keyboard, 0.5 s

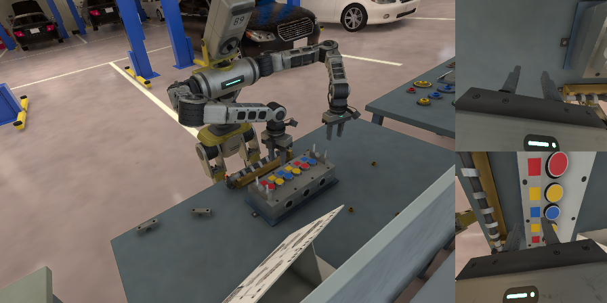R 114 610 770, 2 100 -2, 69 -3 -72, 40. L 391 636 934, 0 100 0, -95 0 -32, 43. Base. Camera 758, -8 57 82, 99 14 0

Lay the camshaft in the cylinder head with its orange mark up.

R> a68 r6 w81 k3 e8 l2
